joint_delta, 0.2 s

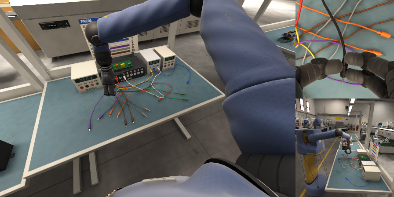R joints 107 16 -108 105 -70 12 13, 706 64 109, 1 5 -100, -97 25 0, 3, tips 0 -15 160, 15 8 160, -15 12 162. Torso joints 677. Base. Head -15 48. Camera 134 -24 640, 64 -17 -75, -26 -97 0

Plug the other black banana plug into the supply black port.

R489448506451505504512497t500519486i500486490m500482489 T501
